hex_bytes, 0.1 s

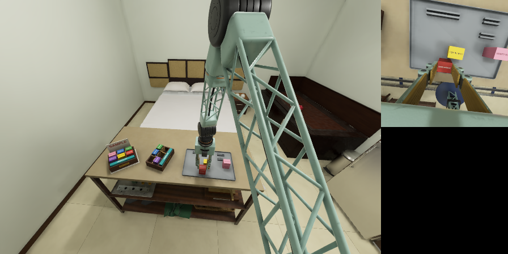R 88 776 548, 0 100 0, 99 0 -11, 48. Camera 1665, 0 61 79, 100 0 0

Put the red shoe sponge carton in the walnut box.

8017FF767800800800C0B
